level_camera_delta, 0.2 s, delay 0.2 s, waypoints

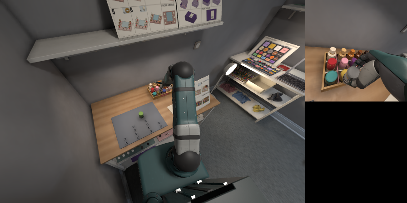R 84 715 742, -24 97 7, 28 0 96, 36, tips 15 20 124, 24 71 125, 7 71 125. Base. Head -16 51. Camera 859, 0 78 62, 100 0 0

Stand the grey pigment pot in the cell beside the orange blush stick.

R544494534500507500485t501514498i499493499m500494498 B500500500 E502500
